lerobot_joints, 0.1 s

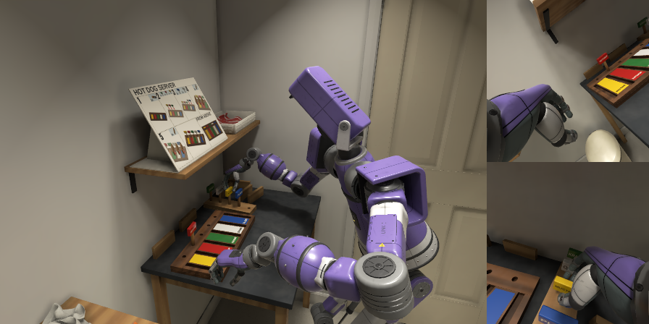R joints 31 39 40 90 48 -80 7, 451 -549 116, 18 30 -94, 86 -51 0, 29, tips 15 25 124, 21 68 125, 4 69 125, -13 68 121. L joints 102 66 -95 124 36 -37 53, 505 147 142, 22 -13 -97, -84 48 -26, 25, tips 15 -27 124, 21 -67 125, 4 -67 126, -13 -67 122. Torso joints 425. Base. Camera 523 907 792, -9 -94 -34, -99 11 -2
{"right_j1.pos": 31.2, "right_j2.pos": 39.3, "right_j3.pos": 39.8, "right_j4.pos": 90.1, "right_j5.pos": 47.5, "right_j6.pos": -80.5, "right_j7.pos": 6.9, "right_grip.pos": 30, "right_thumb_x.pos": 15.4, "right_thumb_y.pos": 24.7, "right_thumb_z.pos": 124.2, "right_index_x.pos": 21.0, "right_index_y.pos": 68.3, "right_index_z.pos": 125.5, "right_middle_x.pos": 4.0, "right_middle_y.pos": 68.6, "right_middle_z.pos": 125.3, "right_ring_x.pos": -12.9, "right_ring_y.pos": 68.4, "right_ring_z.pos": 121.5, "left_j1.pos": 102.2, "left_j2.pos": 65.6, "left_j3.pos": -94.7, "left_j4.pos": 123.6, "left_j5.pos": 35.5, "left_j6.pos": -37.5, "left_j7.pos": 52.7, "left_grip.pos": 26, "left_thumb_x.pos": 14.9, "left_thumb_y.pos": -26.8, "left_thumb_z.pos": 124.3, "left_index_x.pos": 21.2, "left_index_y.pos": -66.7, "left_index_z.pos": 125.3, "left_middle_x.pos": 3.6, "left_middle_y.pos": -66.5, "left_middle_z.pos": 125.6, "left_ring_x.pos": -12.7, "left_ring_y.pos": -67.0, "left_ring_z.pos": 121.7, "t1.pos": 425.3, "forward.pos": 0.0, "left.pos": 0.0, "turn_left.pos": 0.0}

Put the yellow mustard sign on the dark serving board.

{"right_j1.pos": 30.9, "right_j2.pos": 38.8, "right_j3.pos": 39.7, "right_j4.pos": 89.7, "right_j5.pos": 47.3, "right_j6.pos": -79.6, "right_j7.pos": 6.4, "right_grip.pos": 30, "right_thumb_x.pos": 15.4, "right_thumb_y.pos": 24.6, "right_thumb_z.pos": 123.9, "right_index_x.pos": 21.0, "right_index_y.pos": 68.5, "right_index_z.pos": 125.5, "right_middle_x.pos": 4.0, "right_middle_y.pos": 69.1, "right_middle_z.pos": 125.2, "right_ring_x.pos": -12.9, "right_ring_y.pos": 68.3, "right_ring_z.pos": 121.5, "left_j1.pos": 102.2, "left_j2.pos": 65.6, "left_j3.pos": -94.7, "left_j4.pos": 123.6, "left_j5.pos": 35.5, "left_j6.pos": -37.4, "left_j7.pos": 52.7, "left_grip.pos": 26, "left_thumb_x.pos": 14.9, "left_thumb_y.pos": -26.6, "left_thumb_z.pos": 124.3, "left_index_x.pos": 21.2, "left_index_y.pos": -66.2, "left_index_z.pos": 125.1, "left_middle_x.pos": 3.7, "left_middle_y.pos": -66.4, "left_middle_z.pos": 125.5, "left_ring_x.pos": -12.7, "left_ring_y.pos": -67.1, "left_ring_z.pos": 121.7, "t1.pos": 425.3, "forward.pos": 0.0, "left.pos": -0.1, "turn_left.pos": 0.0}
